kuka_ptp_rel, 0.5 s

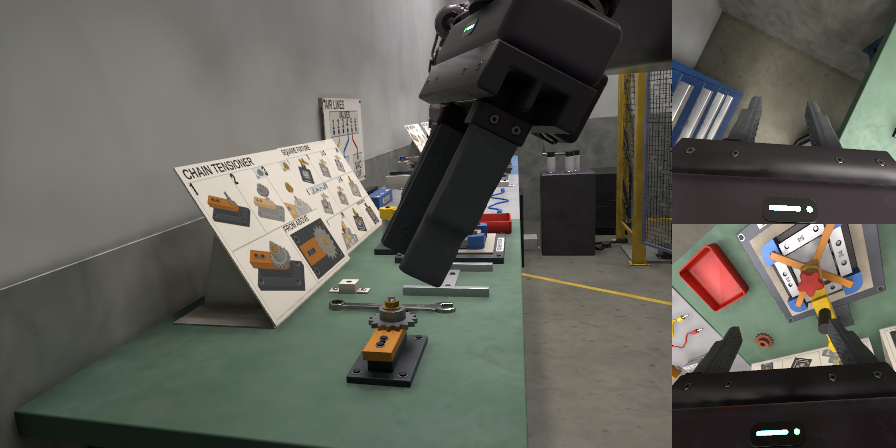R joints 76 136 -93 115 -69 -11 114, 127 -629 223, -1 -27 -96, 70 68 -20, 96. L joints -5 126 -23 137 -24 -13 -48, 412 350 253, 50 0 -87, 0 -100 0, 48. Torso joints 879. Base. Camera 468 627 319, -5 -98 -18, -99 7 -8

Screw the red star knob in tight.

R: PTP_REL {A1 -0.95, A2 8.00, A3 3.28, A4 6.46, A5 5.91, A6 -5.38, A7 -12.26}
R: GRIP(107.2)
L: PTP_REL {A1 -0.15, A2 -0.05, A3 0.22, A4 -0.07, A5 -0.11, A6 0.00, A7 0.07}
